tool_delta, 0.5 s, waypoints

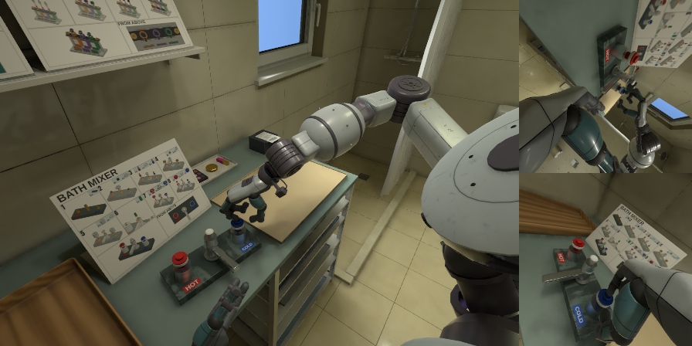R -56 588 606, -1 100 0, -99 -1 14, 18, tips 24 31 133, 26 84 134, 8 55 92. L -59 532 334, 51 -52 68, 4 -78 -63, 119, tips 21 14 152, 30 -130 154, 6 -130 154. Base. Camera 1504, -1 56 83, 100 1 0

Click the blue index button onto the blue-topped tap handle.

R499499466502499500525t497487510i495522514m500500499 L501499500499501501500t500500500 B500500500
